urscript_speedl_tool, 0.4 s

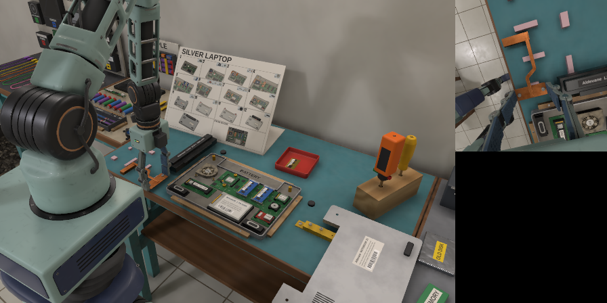R -227 683 870, -2 100 0, 58 1 81, 73. Base. Camera 709, -1 56 83, 100 2 0

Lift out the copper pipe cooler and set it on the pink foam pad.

speedl(in_tool([0.000, 0.000, 0.000, -0.01, 0.00, 0.00]), a=5)
rq_move(92)
set_base([0.000, 0.000, 0.000])
